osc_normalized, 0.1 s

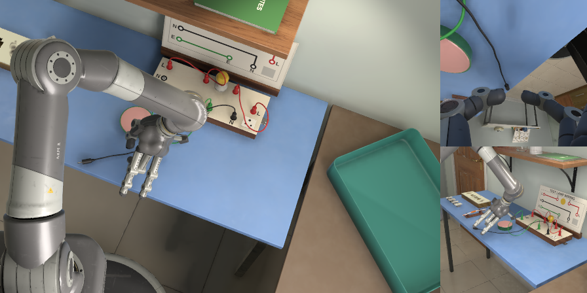R 448 -125 83, -9 56 -83, -99 -13 2, 24, tips 0 -25 158, 30 124 157, 0 22 160, -30 124 157. Base. Camera -126 -244 1410, 42 -9 -90, 1 -99 11

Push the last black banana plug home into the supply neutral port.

[-0.006, 0.092, -0.008, -0.023, 0.004, 0.109, 0.68, 0.000, 0.000, 0.000, 0.000, 0.000, 0.000, 0.000, 0.000, 0.000, 0.000, 0.000, 0.000, 0.000, 0.000, 0.000]
